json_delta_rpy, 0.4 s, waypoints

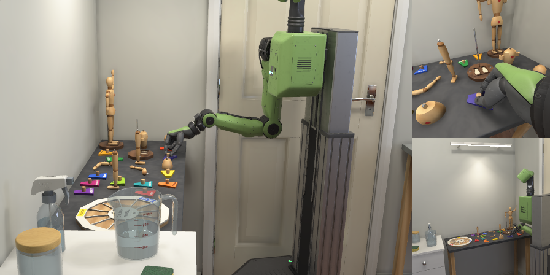R 512 -163 25, 44 45 -77, 74 -67 3, 3, tips 15 33 125, 16 58 126, 7 43 74, -10 40 66. Base. Camera 825 1865 651, -22 -94 -26, -98 22 2

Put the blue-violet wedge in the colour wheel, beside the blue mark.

{"arm": {"position": {"x": 3.2, "y": -9.3, "z": 30.9}, "rotation": {"roll": -0.7, "pitch": 1.4, "yaw": -1.0}, "grip": 0.00, "thumb": {"thumb_x": 2.0, "thumb_y": 14.6, "thumb_z": -4.2}, "index": {"index_x": 1.9, "index_y": -12.5, "index_z": -4.7}, "middle": {"middle_x": 0.0, "middle_y": 0.1, "middle_z": -5.2}, "ring": {"ring_x": 0.0, "ring_y": 0.0, "ring_z": -4.3}}}
